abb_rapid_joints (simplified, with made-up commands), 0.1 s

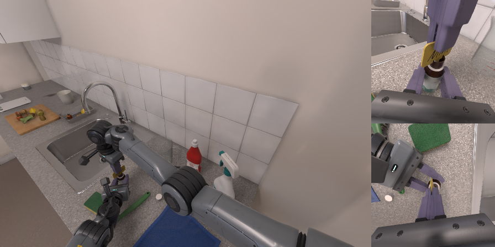R joints 72 -4 4 27 -30 -100 114, 720 -176 131, 0 0 -100, 99 15 0, 1. L joints 79 -7 -125 47 7 -17 -69, 723 -181 54, 74 -58 -35, -62 -78 0, 34. Torso joints 455. Base. Camera 219 -64 693, 54 -59 -60, -74 -67 0
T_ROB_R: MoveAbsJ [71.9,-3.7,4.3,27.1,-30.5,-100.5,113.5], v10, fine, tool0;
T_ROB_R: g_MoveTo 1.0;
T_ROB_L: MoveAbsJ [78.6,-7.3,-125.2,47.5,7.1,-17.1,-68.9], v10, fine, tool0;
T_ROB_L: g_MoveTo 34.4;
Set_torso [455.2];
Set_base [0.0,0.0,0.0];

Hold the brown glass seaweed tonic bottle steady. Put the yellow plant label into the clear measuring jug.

T_ROB_R: MoveAbsJ [73.1,-3.9,4.8,27.1,-30.6,-101.7,113.3], v80, fine, tool0;
T_ROB_R: g_MoveTo 0.1;
T_ROB_L: MoveAbsJ [77.6,-7.9,-125.5,45.8,5.7,-15.4,-68.6], v150, fine, tool0;
T_ROB_L: g_MoveTo 0.0;
Set_base [-0.2,0.0,0.0];
